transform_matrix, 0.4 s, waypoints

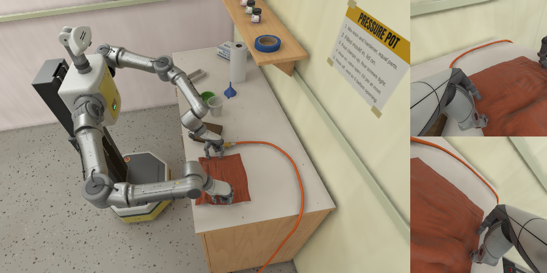R 631 -595 16, 0 -14 -99, 99 -12 2, 24, tips 14 22 134, 16 77 136, 7 47 80, -11 44 72. L 630 -362 17, -3 -38 -93, -100 5 1, 23, tips 13 -19 134, 17 -71 136, 7 -47 80, -11 -44 72. Camera 572 -1055 984, 1 65 -76, 99 -10 -7
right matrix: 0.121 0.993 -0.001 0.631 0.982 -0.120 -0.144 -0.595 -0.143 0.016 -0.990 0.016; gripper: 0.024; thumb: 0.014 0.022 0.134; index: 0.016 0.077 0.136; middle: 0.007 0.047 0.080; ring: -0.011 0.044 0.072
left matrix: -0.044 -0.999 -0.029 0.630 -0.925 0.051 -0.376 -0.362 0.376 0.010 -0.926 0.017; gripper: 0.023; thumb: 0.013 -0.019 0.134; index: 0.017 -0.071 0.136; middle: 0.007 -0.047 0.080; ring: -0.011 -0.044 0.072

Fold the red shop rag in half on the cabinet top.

right matrix: 0.121 0.993 -0.006 0.631 0.983 -0.120 -0.141 -0.595 -0.141 0.011 -0.990 0.010; gripper: 0.003; thumb: 0.015 0.028 0.134; index: 0.017 0.067 0.135; ring: -0.011 0.044 0.071
left matrix: -0.049 -0.999 -0.020 0.632 -0.926 0.052 -0.373 -0.362 0.374 0.000 -0.928 0.012; gripper: 0.004; thumb: 0.014 -0.026 0.134; index: 0.017 -0.062 0.136; middle: 0.007 -0.047 0.081
